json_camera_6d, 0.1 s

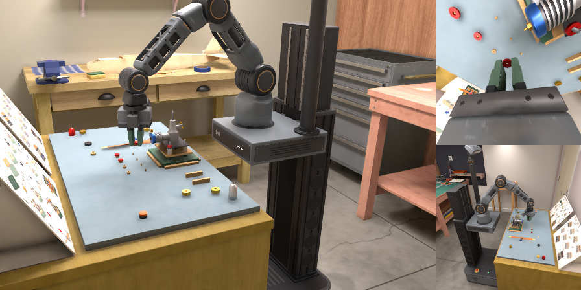R -252 -13 1304, -3 94 34, 100 2 1, 15. Base. Camera 550, 2 -94 -34
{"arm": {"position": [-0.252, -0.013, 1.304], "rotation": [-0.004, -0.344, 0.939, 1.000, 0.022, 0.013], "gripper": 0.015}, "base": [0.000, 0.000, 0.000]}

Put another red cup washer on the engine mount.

{"arm": {"position": [-0.202, -0.034, 1.315], "rotation": [-0.113, -0.347, 0.931, 0.993, -0.018, 0.114], "gripper": 0.000}, "base": [0.000, 0.000, 0.001]}
